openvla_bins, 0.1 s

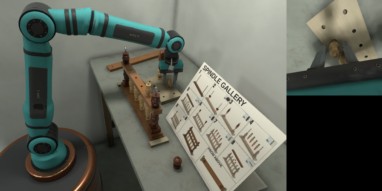R 133 -65 1162, 0 79 61, -99 7 -9, 41. Camera 718, 0 -79 -61

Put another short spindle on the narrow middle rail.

128 128 128 128 128 128 7
